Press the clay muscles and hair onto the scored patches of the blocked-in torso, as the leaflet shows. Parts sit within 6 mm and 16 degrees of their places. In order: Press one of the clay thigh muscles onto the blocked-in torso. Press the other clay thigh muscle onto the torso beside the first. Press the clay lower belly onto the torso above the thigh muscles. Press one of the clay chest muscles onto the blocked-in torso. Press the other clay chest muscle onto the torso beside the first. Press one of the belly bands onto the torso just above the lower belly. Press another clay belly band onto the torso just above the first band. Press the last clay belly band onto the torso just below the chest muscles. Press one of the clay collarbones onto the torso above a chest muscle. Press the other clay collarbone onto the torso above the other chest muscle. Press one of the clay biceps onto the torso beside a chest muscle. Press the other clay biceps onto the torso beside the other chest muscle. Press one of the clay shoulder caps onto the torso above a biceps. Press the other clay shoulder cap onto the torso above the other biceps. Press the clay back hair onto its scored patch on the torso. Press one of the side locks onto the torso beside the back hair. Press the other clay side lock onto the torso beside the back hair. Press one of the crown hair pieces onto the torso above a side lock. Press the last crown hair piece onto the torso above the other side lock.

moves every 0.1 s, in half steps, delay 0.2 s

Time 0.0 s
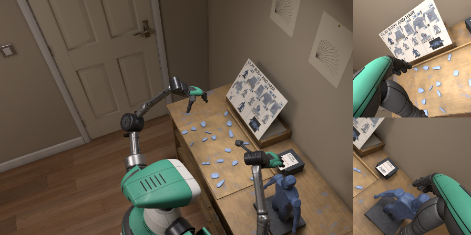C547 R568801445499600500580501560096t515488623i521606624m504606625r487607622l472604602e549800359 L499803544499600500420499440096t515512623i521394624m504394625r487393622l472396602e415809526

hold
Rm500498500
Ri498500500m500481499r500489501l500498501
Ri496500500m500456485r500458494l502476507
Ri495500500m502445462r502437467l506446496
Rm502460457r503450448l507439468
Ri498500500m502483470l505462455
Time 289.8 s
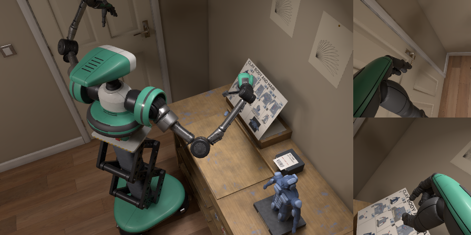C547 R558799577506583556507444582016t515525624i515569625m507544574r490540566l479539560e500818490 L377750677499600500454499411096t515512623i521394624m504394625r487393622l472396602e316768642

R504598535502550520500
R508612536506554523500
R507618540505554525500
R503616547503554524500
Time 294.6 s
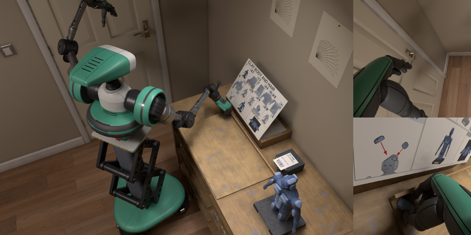C547 R543901619501600500587499451010t514529624i515563625m507544574r490540566l479539560e479842557 L377750678499600499454499411096t515512623i521394624m504394625r487393622l472396602e316768642

Rt501503499i501497499
Rt501508498i501494498m500500498r500500498l500500498
Ri501494498m500500497r500500497
Rt501509498i501493498m500500497l500500497
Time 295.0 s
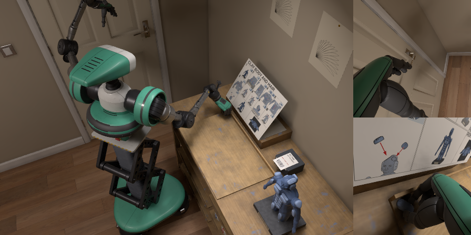C547 R543901619501600500587499451007t514530625i516561626m507544574r490540566l479539560e479842557 L377750677499600499454499411096t515512623i521394624m504394625r487393622l472396602e316768642

Rm500500497r500500497
Rm500500497r500500497l500500498
R500500500m500500497l500501498
R500494500
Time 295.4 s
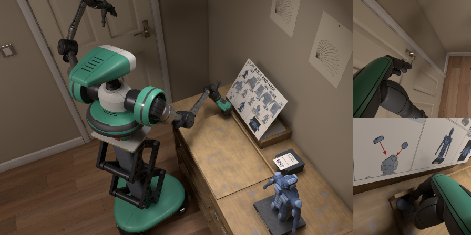C547 R543901619501600500587499451006t515531625i516560625m507544570r490540562l479539556e479842557 L377750677499600499454499411096t515512623i521394624m504394625r487393622l472396602e316768642

R501484498r499501499l500501499
R499470496
R499462489501500498500
R498462466504498487500
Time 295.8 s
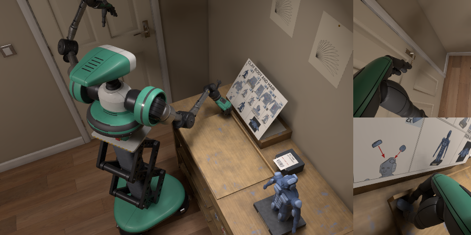C547 R544899619501600500587499451006t515531625i516560625m507544568r490541560l479540555e479842557 L377750678499600499454499411096t515512623i521394624m504394625r487393622l472396602e316768642

R498462437506498475500
R499462408505498470500
R504456389503500468500
R511456380500502471500
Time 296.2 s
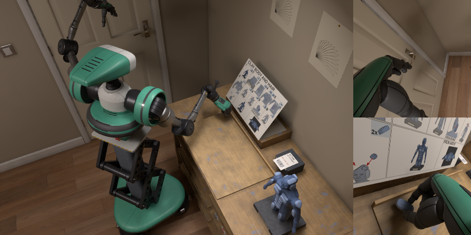C547 R544891611513599503587490452006t515531625i516560625m507544568r490541560l478540554e478847547 L377750678499600499454499411096t515512623i521394624m504394625r487393622l472396602e316768642

R519458380499504475500e500500383
R527458383498506480500
R531458384495508482500
R535456385494508486500
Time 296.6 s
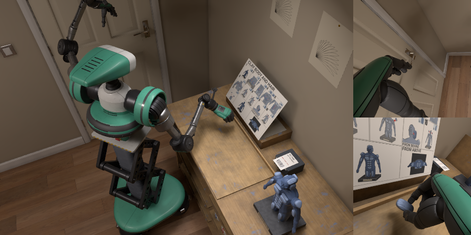C547 R547882587532595504583474451006t515531625i516560625m507544568r490541560l478540554e476851522 L377750677499600499454499411096t515512623i521394624m504394625r487393622l472396602e316768642

R538456386493508488500
R542452389493510489500e501472427
R541450391491510489500e503470434
R543448394490510491500e501470442
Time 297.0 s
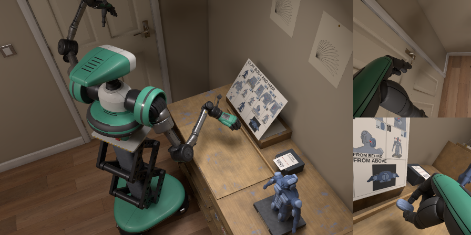C547 R555873563541591499577465447006t515531625i516560625m507544568r490541560l478540554e476847503 L377750677499600499454499411096t515512623i521394624m504394625r487393622l472396602e316768642

R544448396490512493500e498472451
R544446396490512493500e498472458
R544442396488512492500e497474461
R541440398489512495500e500476466
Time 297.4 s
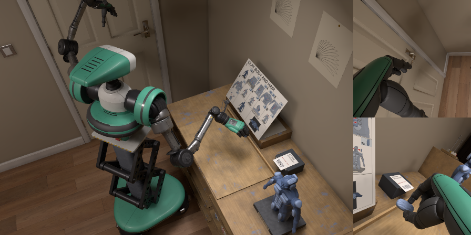C547 R565863541546588490571457444006t515531625i516560625m507544568r490541560l478540554e476841491 L377750677499600499454499411096t515512623i521394624m504394625r487393622l472396602e316768642

R541438399489514495500e500476471
R539438399489514497500e504476474
R537436398489514497500e504476478
R535434398489516497500e508478481
